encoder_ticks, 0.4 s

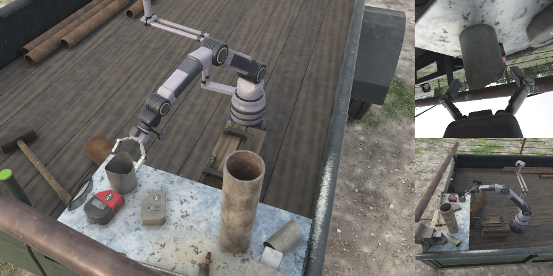R joints 17 47 61 -1 19 1, 687 -209 951, 77 -24 -60, 29 96 0, 92. Camera 1220 271 1735, -65 -26 -71, -37 93 0
2240,2577,2743,2042,2265,2056,92

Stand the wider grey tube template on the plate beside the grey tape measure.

2240,2666,2618,2043,2300,2056,92
